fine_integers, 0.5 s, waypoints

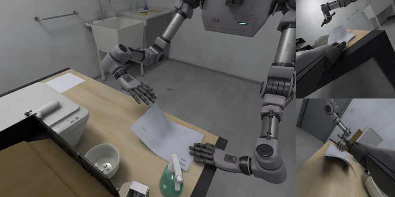R 505 -221 876, 3 30 -95, 10 95 31, 29, tips 55 104 74, 30 143 97, 5 153 102, -20 145 98, -44 123 85. L 504 162 701, 4 -37 -93, -6 93 -37, 29, tips 55 -104 74, 30 -142 96, 5 -154 101, -20 -145 97, -44 -122 85. Base. Camera 966 171 1347, -64 -47 -61, -59 81 -1
50473,-22091,87562,1565,30806,4836,2931,5545,10379,7414,3027,14289,9680,500,15331,10155,-2011,14483,9774,-4448,12297,8459,50384,16237,70071,-1076,30597,-5833,2938,5518,-10370,7446,3025,-14234,9569,500,-15382,10145,-2012,-14479,9730,-4432,-12225,8522,0,0,0

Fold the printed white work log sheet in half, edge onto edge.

50388,-22041,87521,1560,30815,4815,2916,5530,10383,7416,3013,14299,9717,500,15358,10229,-1990,14447,9811,-4425,12398,8386,50030,16342,69356,-1110,30830,-5189,1486,5515,-10371,7449,2926,-14151,9873,500,-13859,11587,-2032,-14534,9681,-4425,-12238,8504,-1,-6,-1
